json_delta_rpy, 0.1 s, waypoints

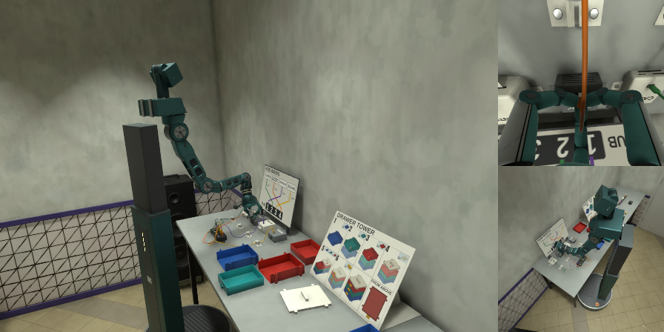R 486 -113 44, 31 -2 -95, 73 65 22, 4, tips 0 -13 135, 11 6 135, -5 3 132. Base. Camera -809 -1589 825, 64 74 -23, 75 -66 -6

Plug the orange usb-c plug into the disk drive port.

{"arm": {"position": {"x": 6.2, "y": -2.3, "z": -6.9}, "rotation": {"roll": 2.5, "pitch": 1.6, "yaw": 0.1}, "grip": 0.00, "thumb": {"thumb_x": 0.0, "thumb_y": 8.6, "thumb_z": -5.7}, "index": {"index_x": -10.9, "index_y": -10.0, "index_z": -9.8}, "middle": {"middle_x": 2.7, "middle_y": -1.8, "middle_z": -1.9}}, "base": {"forward": 0.3, "left": 0.0, "turn_left": 0.0}}
